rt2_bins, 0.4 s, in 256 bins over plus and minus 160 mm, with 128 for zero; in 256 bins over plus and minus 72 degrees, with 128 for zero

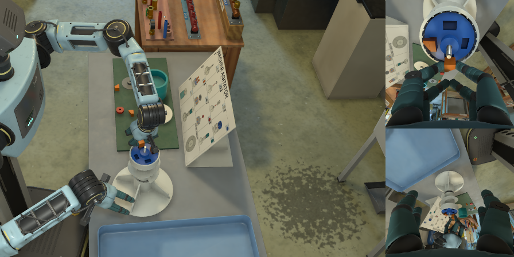R 409 -236 341, 11 41 -91, -97 26 0, 112, tips 19 -66 131, 19 66 131, -19 66 131, -19 -66 131. L 450 32 284, -19 28 -94, -83 -56 0, 15, tips 19 16 131, 19 -16 131, -19 -7 127, -19 6 127. Base. Camera 589 -855 1516, 2 62 -79, 99 12 12

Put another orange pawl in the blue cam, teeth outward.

0 128 128 128 128 128 128 0 128 128 128 128 128 128 128 128 128 128 128 128 128 129 128 128 128 129 254 128 128 128 128 128 128 128 128 128 128 128 128 128 128 128
